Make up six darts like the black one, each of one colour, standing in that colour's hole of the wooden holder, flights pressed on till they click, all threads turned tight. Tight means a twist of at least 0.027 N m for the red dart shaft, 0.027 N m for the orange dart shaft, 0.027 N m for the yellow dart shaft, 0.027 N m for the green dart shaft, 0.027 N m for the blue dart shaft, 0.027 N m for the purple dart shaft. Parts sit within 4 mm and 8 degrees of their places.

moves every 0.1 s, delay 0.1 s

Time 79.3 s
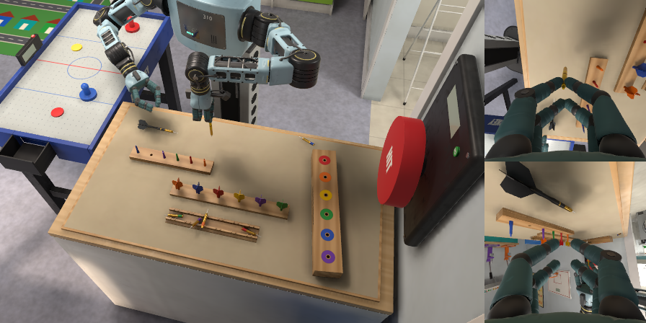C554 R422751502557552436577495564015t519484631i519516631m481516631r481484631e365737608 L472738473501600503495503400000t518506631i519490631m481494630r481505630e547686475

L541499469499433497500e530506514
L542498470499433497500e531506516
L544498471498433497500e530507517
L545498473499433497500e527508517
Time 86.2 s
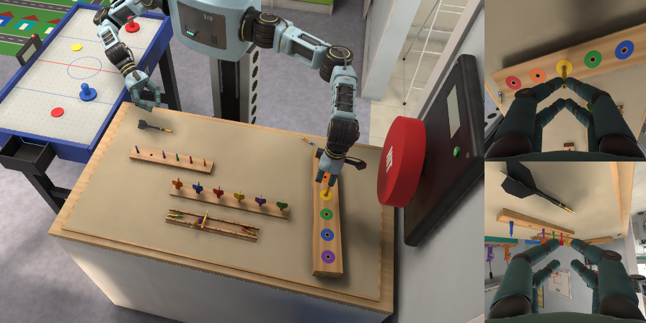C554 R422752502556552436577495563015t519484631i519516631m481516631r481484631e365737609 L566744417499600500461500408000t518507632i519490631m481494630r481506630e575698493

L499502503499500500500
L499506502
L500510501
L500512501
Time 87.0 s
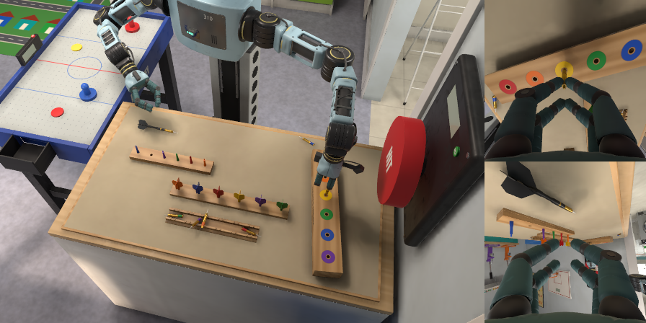C554 R422752502556552436577495563015t519484631i519516631m481516631r481484631e365737609 L566750417499600499461499408000t518507632i519490631m481494630r481506630e577698494

Lt500491496i500514494m500509496r500491496
Lt500490495i500516492m500511494r500488494
Lt500488494i500518491m500513493r500486493
Lt500487494i500520490m500515492r500484492
L500501501t500486493i500522488m500517490r500482490
L501501502500506500500t500485492i500524487m500519489r500481489
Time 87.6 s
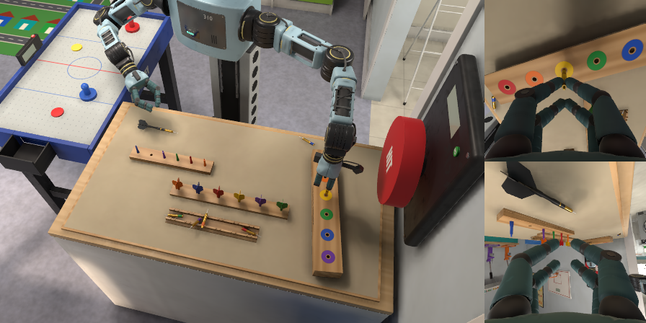C554 R422752503556552436577495563015t519484631i519516631m481516631r481484631e365737609 L565751417499600499461499408000t518506631i519490631m481494630r481505630e576699494

L501501503500517500500
L503501505500534500500
L504501507500552500500t500485493
L507501508500565500500
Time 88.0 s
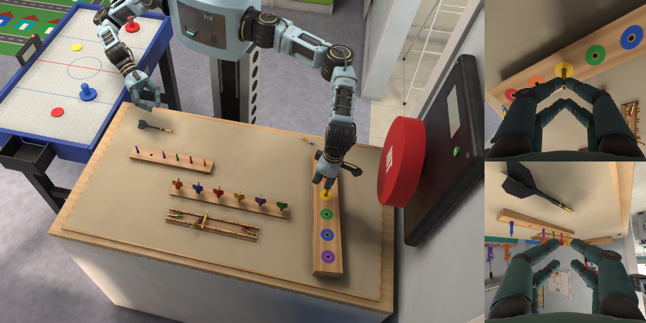C554 R422752503556552436577495563015t519484631i519516631m481516631r481484631e365737609 L566751418499600499440499420000t518506631i519491631m481495630r481505630e577699494

L509501507501572500500
L510501505501574500500
L511501503501575500500
L511501501501575500500
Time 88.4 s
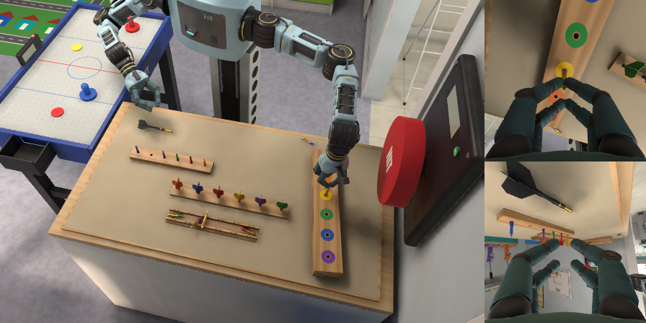C554 R422752503556552436577495563015t519484631i519516631m481516631r481484631e365737609 L569751420499600500400499490000t518506631i519491631m481495630r481505630e578699496

L511501499500575500500
L510501497500575500500
L508501495500575500500
Re500500499 L507501493500575499500e494497492
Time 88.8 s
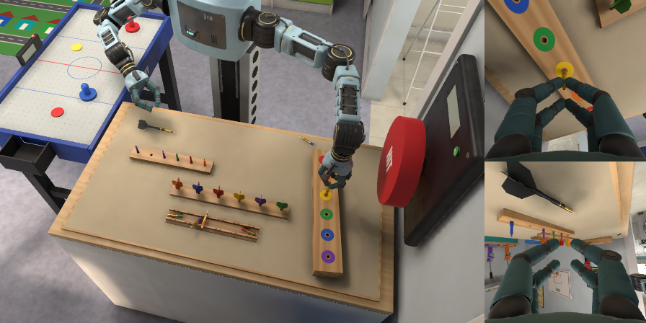C554 R422752503556552436577495563015t519484631i519516631m481516631r481484631e365737609 L572751419500600501429499571000t518506631i519491631m481495630r481505630e578699495

L505501492500575499500
L503501491500575499500
L501501490500575499500
L499501490500575499500
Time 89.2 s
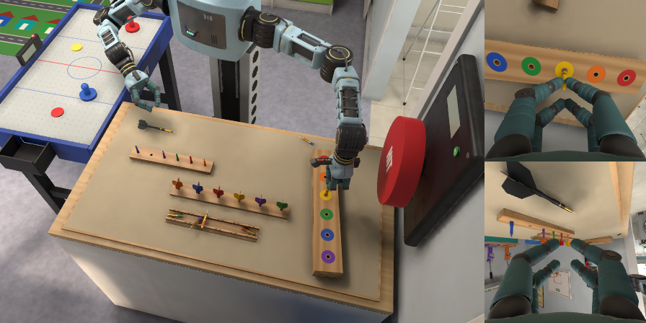C554 R422752503556552436577495563015t519484631i519516631m481516631r481484631e365737609 L573751416501600500509500600000t518506631i519491631m481495630r481505630e576698493

L496501491500575499500
L494501493500575499500
L492502494500574499500
L491502496500574499500
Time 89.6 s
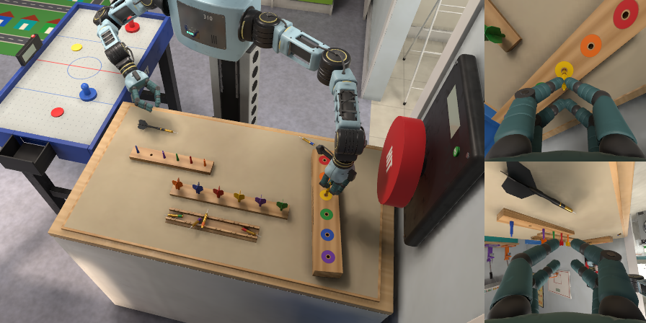C554 R422752503556552436577495563015t519484631i519516631m481516631r481484631e365737609 L572751413501600499583500556000t518506631i519491631m481495630r481505630e573698490

L490501497500575499500
L490501500500575499500e500498500
Re500497501 L490501502500575500500e502497502
L490502505500575500500
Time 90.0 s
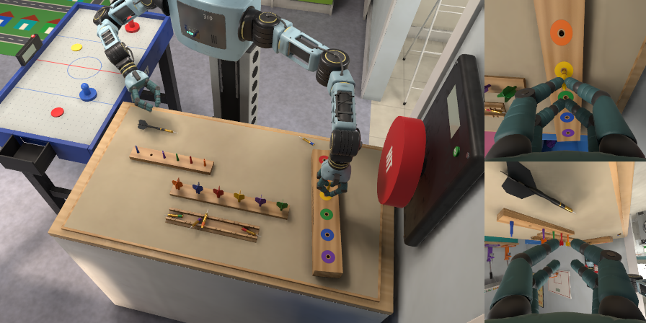C554 R422751502556552436577495563015t519484631i519516631m481516631r481484631e365737609 L569751412501600499596499473000t518506631i519491631m481495630r481505630e572699489

L491502507500575500500
L493502509500575500500
L495502510500575500500
L497501508500562500500
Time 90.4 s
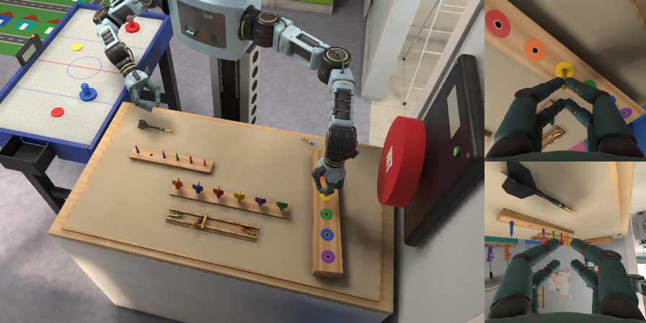C554 R422752503556552436577495563015t519484631i519516631m481516631r481484631e365736609 L566751414500600499540499408000t518506631i519491631m481495630r481505630e574698491

L499502506500538500500
L500501503500517501500
hold
hold
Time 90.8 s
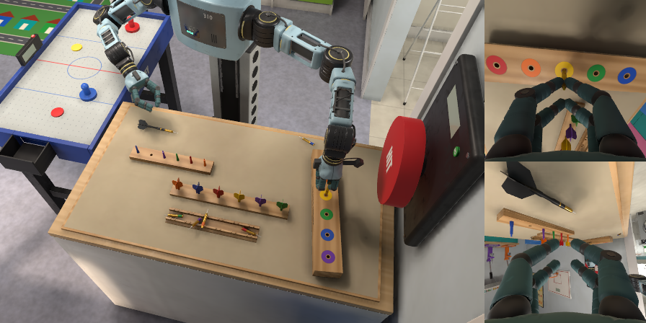C554 R422752503556552436577495563015t519484631i519516631m481516631r481484631e365736609 L565751416499600499497499400000t518506631i519491631m481495630r481505630e575698492

hold
L500502501t500489495i500519491m500514493r500485493
Lt500496499i500507498m500505498r500495498
Lt500501500i500499500m500499500r500501500
Lt500503500i500497500m500497500r500503500
L500501501500500500500t500505500i500495500m500495500r500505500
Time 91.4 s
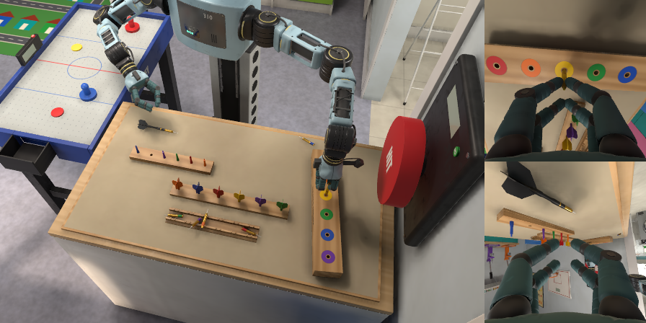C554 R422751503556552436577495563015t519484631i519516631m481516631r481484631e365736609 L565751416499600499497499400001t518507632i519490632m481493630r481506630e575698492

Lt500510499i500492499m500493500r500507500
L500498502t500507500i500496500m500493501r500507501
hold
Lr500503500
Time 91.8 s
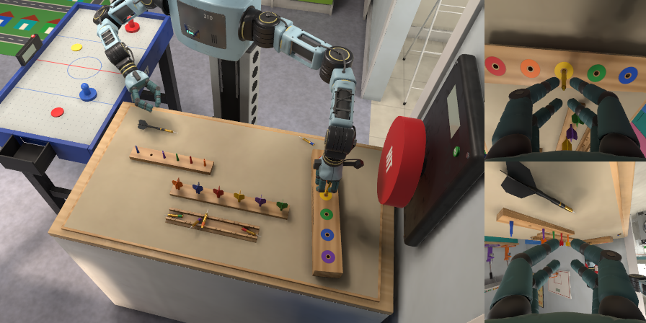C554 R422752502556552436577495563015t519484631i519516631m481516631r481484631e365736609 L565751416499600499497499400016t519515631i519483631m481487630r481512631e576698493

Lr500502500
L499497501m500499500
L499487501
L499478502
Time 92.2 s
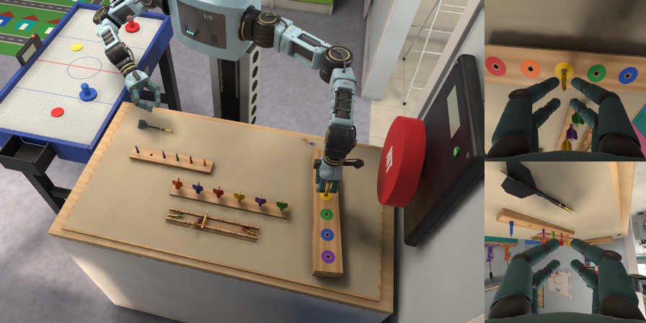C554 R422752502556552436577495563015t519484631i519516631m481516631r481484631e365736609 L565751416499600499497499400017t519516631i519484631m481485631r481515631e576698493

L497478504
L492485507
L481492514
L470498522
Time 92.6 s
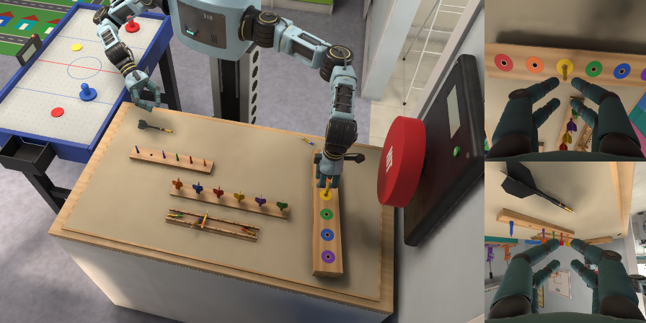C554 R422752502556552436577495563015t519484631i519516631m481516631r481484631e365736609 L564745417499600499497499400017t519516631i519484631m481484631r481516631e576698493

L457503532
L448507539
L442510543
L441511544
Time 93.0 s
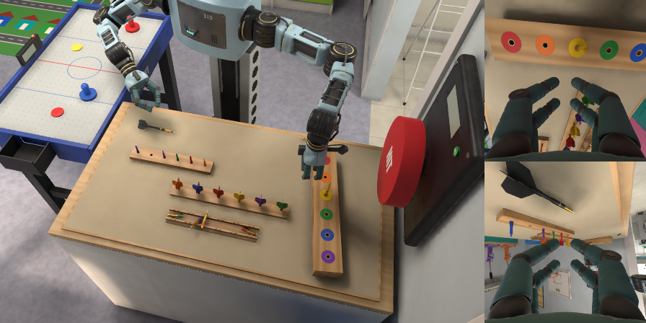C554 R422752502556552436577495564015t519484631i519516631m481516631r481484631e365736609 L552746425500600498497498400017t519516631i519484631m481484631r481516631e580698498

L443512542
L448511539
L459508531
L470506523
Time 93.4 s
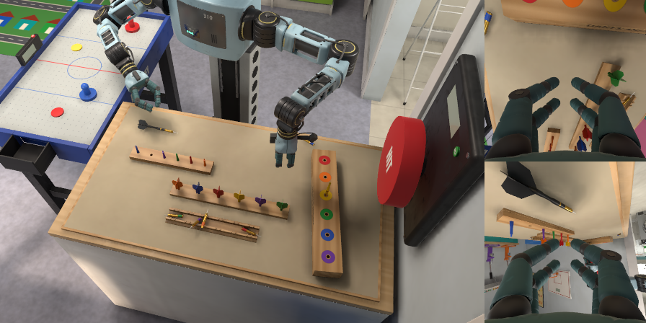C554 R422752502556552436577495563015t519484631i519516631m481516631r481484631e365736609 L533750439500600498497498400017t519516631i519484631m481484631r481516631e581698500

L483503513
hold
L498500503
hold
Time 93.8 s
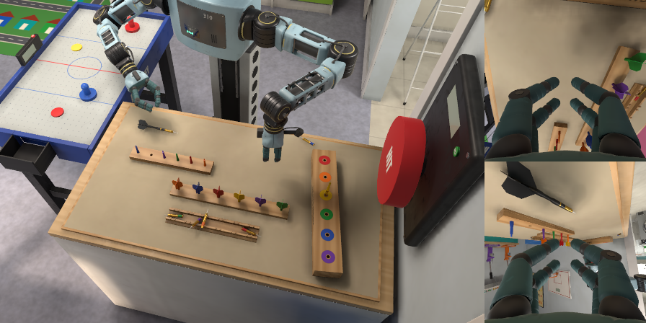C554 R422752502556552436577495563015t519484631i519516631m481516631r481484631e365736609 L525751445499600499497499400017t519516631i519484631m481484631r481516631e581698499

hold
hold
B500501504
B500503514
B499507529
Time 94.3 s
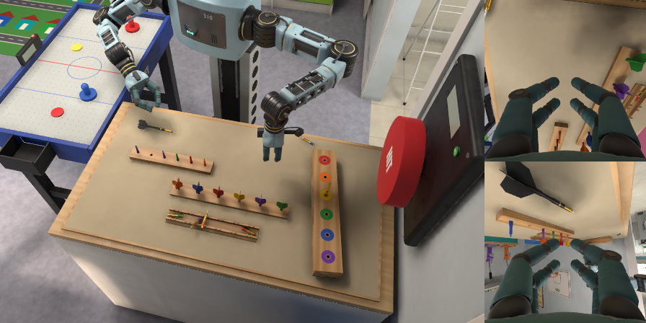C554 R423752502557552436577495564015t519484631i519516631m481516631r481484631e365736608 L526751446499600499497499400017t519516631i519484631m481484631r481516631e581698499

B498511543
B497514555
B497515565
B497517571
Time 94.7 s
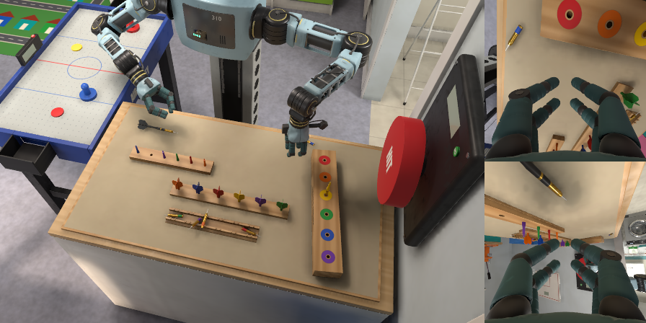C554 R439752493565552444567495574015t519484631i519516631m481516631r481484631e367736594 L549751452499600499511499401017t519516631i519484631m481484631r481516631e594698510

B497518574
B496518574
B496516570
B497514563
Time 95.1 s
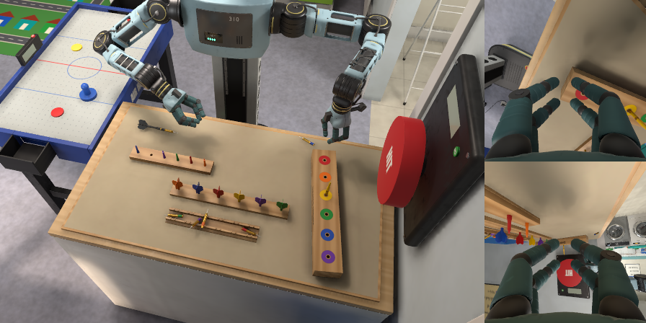C554 R466752484576552460550495587015t519484631i519516631m481516631r481484631e374736567 L583751467499600499532499405017t519516631i519484631m481484631r481516631e614698534

B498512553
B498510540
B499506525
B500503512
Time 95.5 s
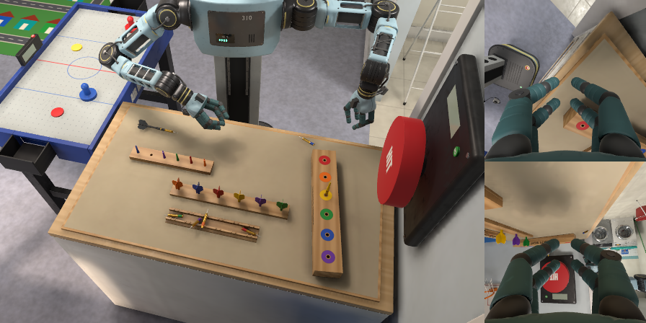C554 R485752482580552471537495593015t519484631i519516631m481516631r481484631e383736548 L603751482499600499545499411017t519516631i519484631m481484631r481516631e625698554

B501502510
B503504520
B505507535
B507510549
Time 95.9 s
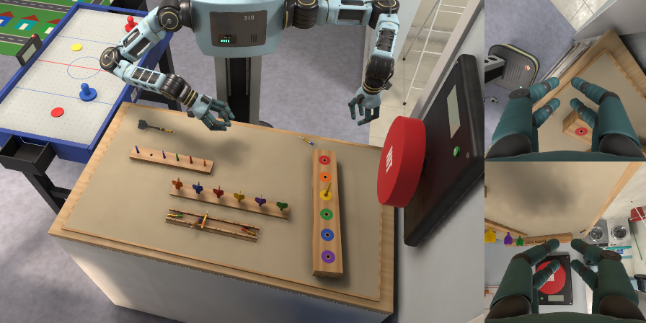C554 R490752481582551475532495595015t519484631i519516631m481516631r481484631e386736543 L608751486500600499550499413017t518516631i519484631m481484631r481516631e627698560

B509512560
B510514569
B510515573
B510515574
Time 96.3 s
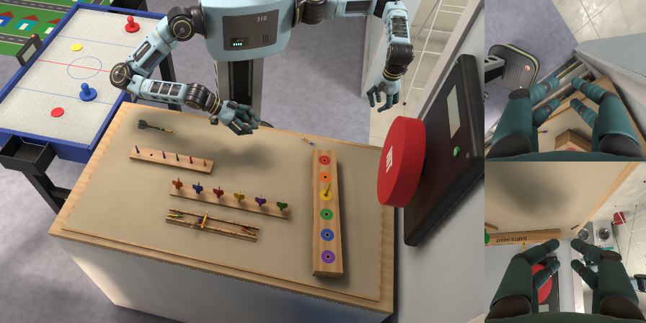C554 R515752477585552490514495599015t519484631i519516631m481516631r481484631e399736521 L630751504500600499565499424017t519516631i519484631m481484631r481516631e634698578

B510514572
B509513566
B508511557
B507509545
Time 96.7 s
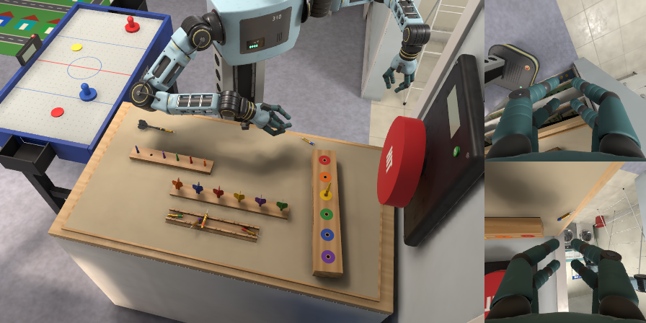C554 R542752479585552508494495600015t519484631i519516631m481516631r481484631e420736498 L649751529500600499579499438017t519516631i519484631m481484631r481516631e637698603

B505506532
B502503517
hold
hold
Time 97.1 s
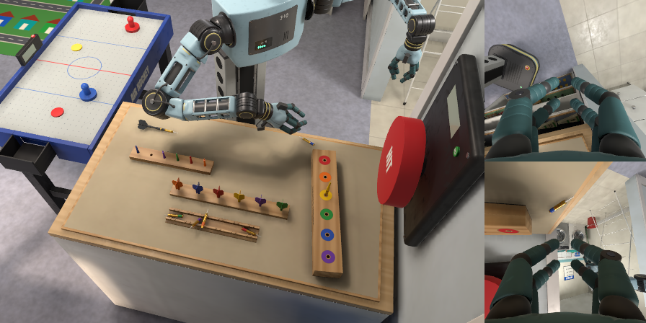C554 R552752481584552515486495599015t519484631i519516631m481516631r481484631e431736488 L655752540500600498584499445017t519516631i519484631m481484631r481516631e637698615

hold
hold
hold
hold
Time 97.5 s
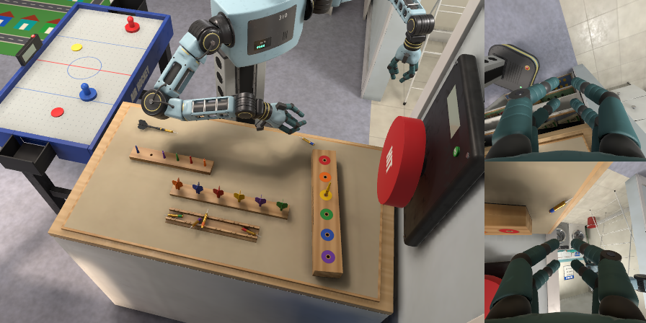C554 R551752481584552514486495599015t519484631i519516631m481516631r481484631e431736488 L654751539500600499583499445017t518516631i519484631m481484631r481516631e637698615

hold
R499500501500500501500t500499500i500501500
R500502501502502505500
R502505501504505510500
R505510501507510519500
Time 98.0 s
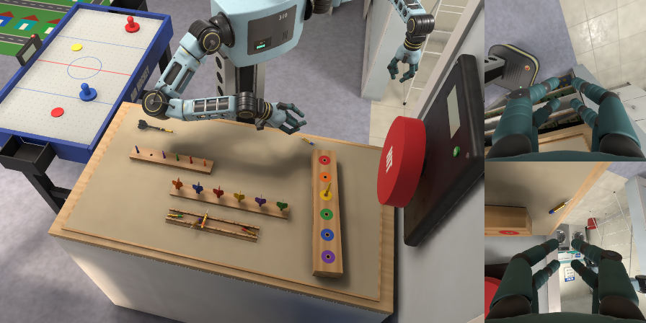C554 R552752481583554514487493599017t519483631i519517631m481516631r481484631e432737488 L654751539500600499583499445017t519516631i519484631m481484631r481516631e637698615

R507515502510514528500
R510518502511519535500
R512519502510522538500
R514520502508525539500
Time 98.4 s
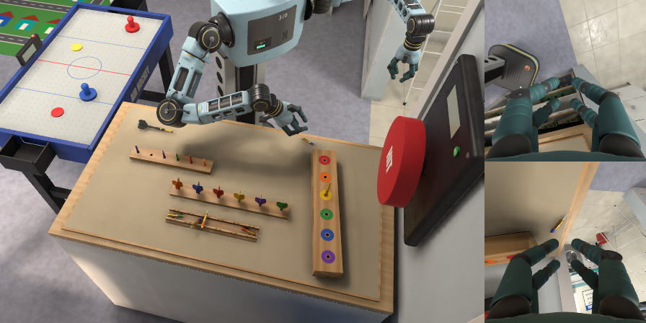C554 R554758482564577510509481598017t519483631i519517631m481516631r481484631e444741482 L654751539501600499583499445017t519516631i519484631m481484631r481516631e637698615

R515520502505527539500
R515520503503527537500e578491486
R514519503500526534500e570480487
R511516502499522527500e554475488
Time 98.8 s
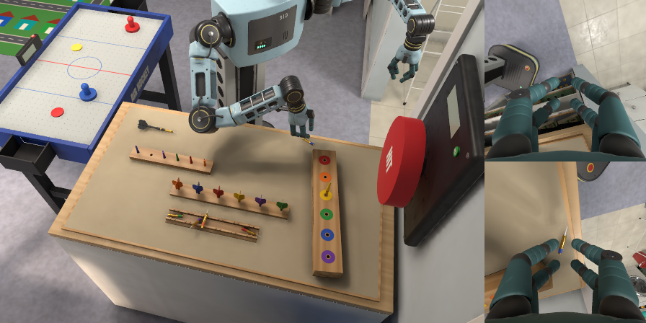C554 R559766482526597502546486588017t519483631i519517631m481516631r481484631e471742475 L654751539500600499583499445017t518516631i519484631m481484631r481516631e637698615

R508511501498516520500e539477491
R504506501499509511500e522485495
R501502501499504505500
hold
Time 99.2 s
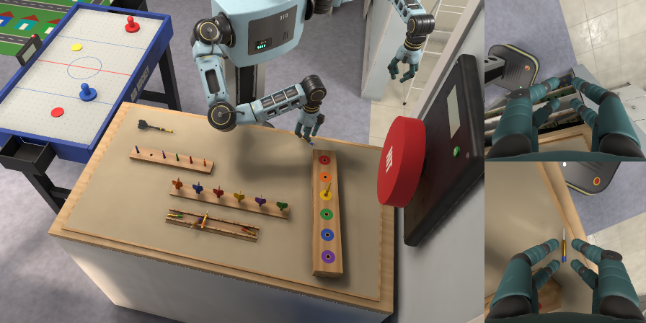C554 R561770482503600498563500578017t519483631i519517631m481516631r481484631e486734472 L654751539500600499583499445017t519516631i519484631m481484631r481516631e637698615

hold
hold
R499500500
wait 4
R498500500
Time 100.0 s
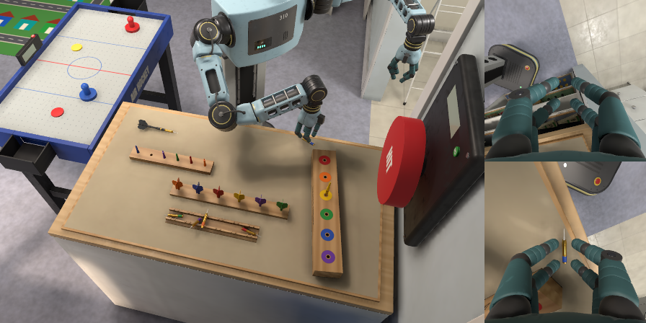C554 R561770482502600498563500578017t519483631i519517631m481516631r481484631e487734471 L654751539500600499583499445017t519516631i519484631m481484631r481516631e637698615

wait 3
Rt500511498i500491497
hold
Rt500511498i500491497
Rt500508498i500492497
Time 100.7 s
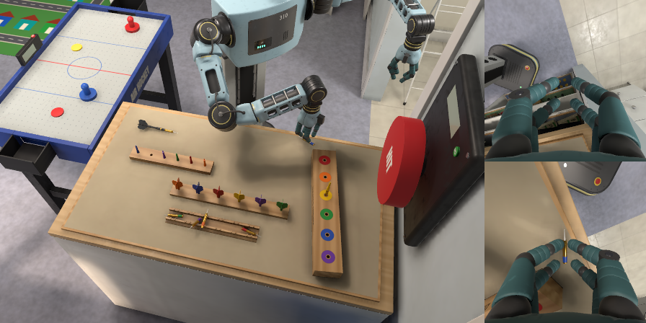C554 R561770482502600498563500578002t519492630i519510629m481516631r481484631e486734471 L654751539500600499583499445017t519516631i519484631m481484631r481516631e637698615

Ri500493497
Ri500493497
hold
hold
Ri500493497
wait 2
R498501500
R498504500e498496497
R498507500e496495496
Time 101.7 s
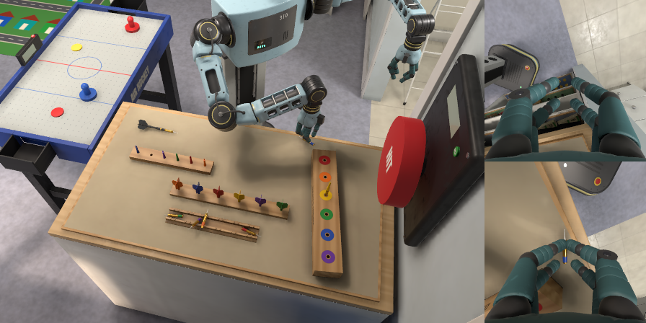C554 R561770482502600498563500578000t519495630i519508628m481516631r481484631e486734471 L654751539500600499583499445017t519516631i519484631m481484631r481516631e637698615

R498509500e496495496
R498509500501500499500e496498498
R498509500
R498508500
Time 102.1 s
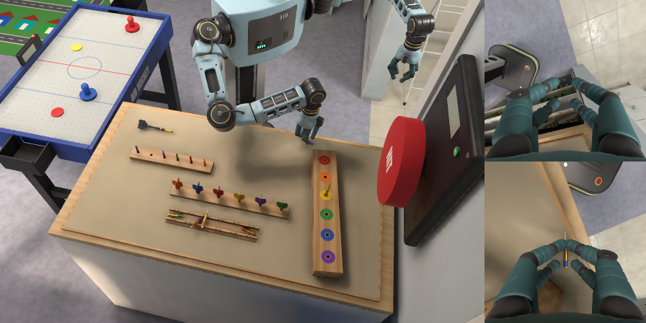C554 R561773482503600498563500578000t519495630i519508628m481516631r481484631e485732470 L654751539500600499583499445017t519516631i519484631m481484631r481516631e637698615

R498507501
R499505501
hold
R499501500i500493498
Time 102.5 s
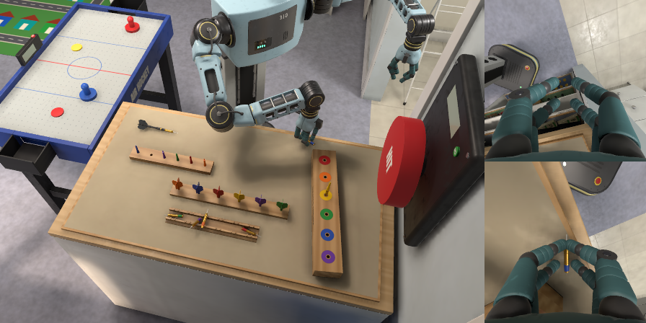C554 R561776482503600498563499578000t519497629i519505627m481516631r481484631e484733471 L654751539500600499583499445017t518516631i519484631m481484631r481516631e637698615

hold
Ri500494498
hold
Ri500494497
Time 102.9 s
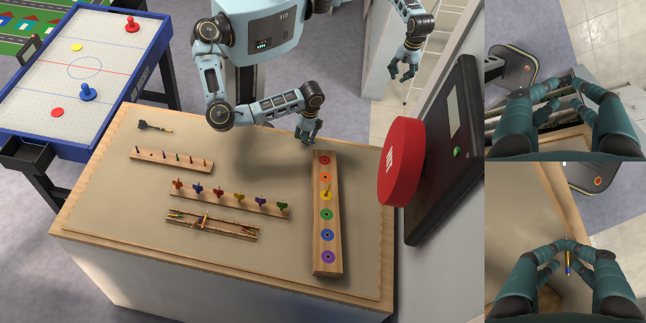C554 R561776482503600498563499578000t519495630i519506628m481516631r481484631e484733471 L654751539500600499583499445017t519516631i519484631m481484631r481516631e637698615

hold
Ri500494497
Rr500499500
Rt500500501i500502503m500495500r500504500
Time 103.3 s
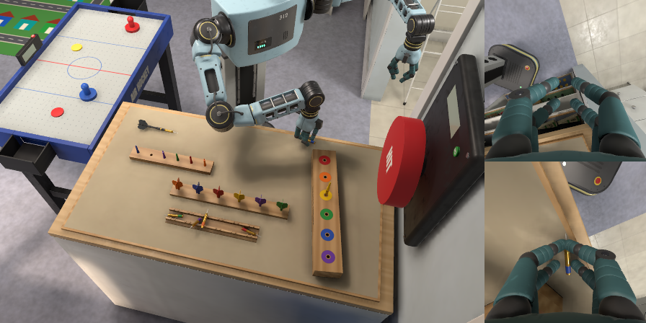C554 R561776482503600498563499578000t519496630i519506628m481516631r481484631e484733471 L654751539500600499583499445017t519516631i519484631m481484631r481516631e637698615

hold
Ri500501503m500495500
Rt500500501i500503501m500494500r500504500
Rm500495500r500504500
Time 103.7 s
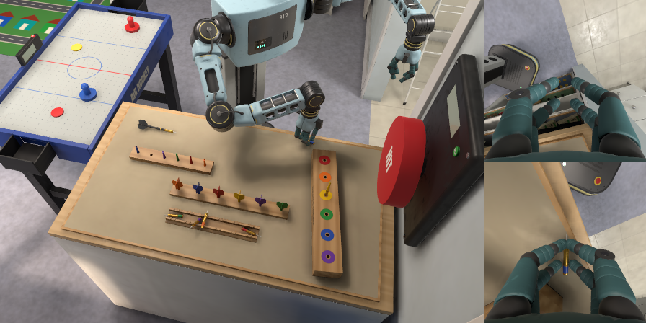C554 R561775482503600499563499578000t519496630i519507630m481512631r481487631e484733471 L654751539500600499583499445017t519516631i519484631m481484631r481516631e637698615

R498502500m500494500r500504501
Rt500501500i500496499m500495498r500504499
Rt500504498i500491497m500491495r500508496
hold
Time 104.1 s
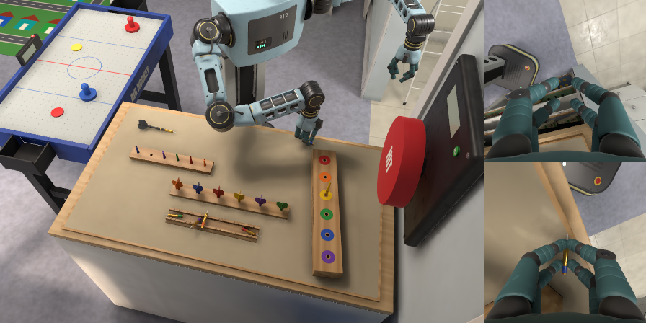C554 R561775482503600498563499578000t519496631i519509631m481510632r481489632e484733471 L654751539500600499583499445017t519516631i519484631m481484631r481516631e637698615

Rt500505498m500491496r500509496
Ri500493497
Rt500505498i500492497m500490496r500510496
Rm500489496
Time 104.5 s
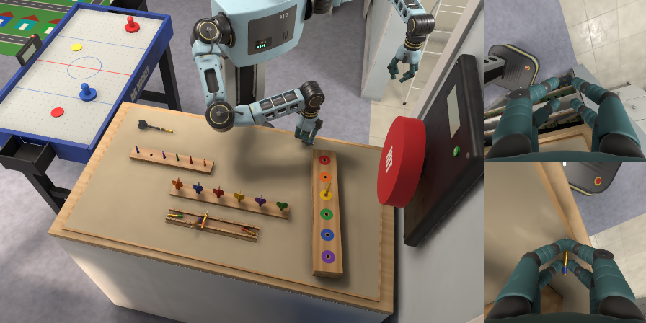C554 R561776482503600498563499578000t519498630i519505630m481509631r481489631e484733471 L654751539500600499583499445017t519516631i519484631m481484631r481516631e637698615

hold
Rm500490496
Rt500504498i500494497m500492497r500508497
hold
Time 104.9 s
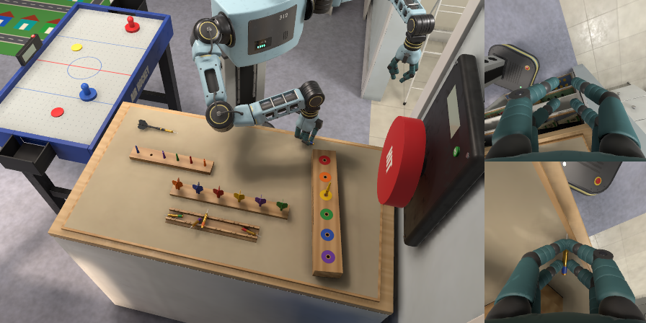C554 R561776482503600498563499578000t519498630i519505630m481509631r481489631e484733471 L654751539500600499583499445017t519516631i519484631m481484631r481516631e637698615

hold
R499500500
R499497500
R499493500
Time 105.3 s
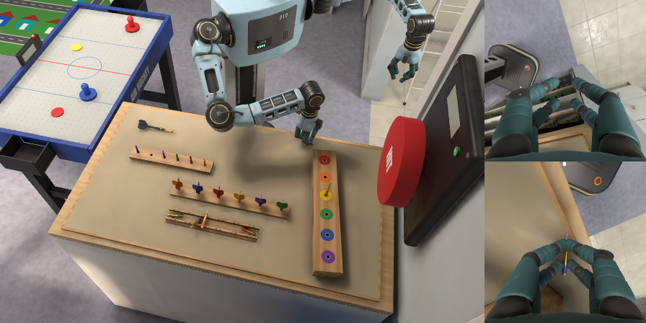C554 R561775482503600498563499578000t519498630i519506630m481509631r481489631e484733471 L654751539500600499583499445017t519516631i519484631m481484631r481516631e637698615

R499489500
R499486501t500505498i500491497m500490496r500510496
R499485501t500506498i500489496m500488495r500511496
R498487500t500507497i500488495m500487494r500512495
